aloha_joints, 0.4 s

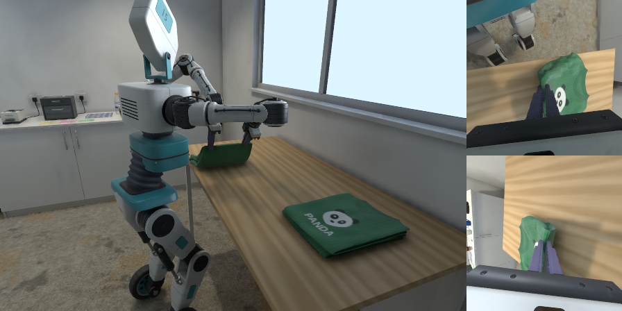R joints 93 52 -100 110 -81 44 -107, 488 -80 923, 22 58 -78, -27 -74 -62, 8. L joints 123 -11 -112 104 116 -78 80, 312 -12 925, 12 32 -94, 33 88 34, 7. Torso joints 335. Base. Camera -437 -1062 1338, 61 71 -34, 76 -65 0
[2.148, -0.188, -1.958, 1.812, 2.026, -1.357, 1.404, 0.05, 1.627, 0.901, -1.753, 1.918, -1.408, 0.775, -1.861, 0.06, 0.335, 0.000, 0.000, 0.000]

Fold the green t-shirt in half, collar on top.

[2.065, -0.263, -1.983, 1.768, 1.973, -1.272, 1.460, 0.03, 1.558, 0.980, -1.780, 1.935, -1.430, 0.750, -1.942, 0.06, 0.335, 0.000, 0.000, 0.000]
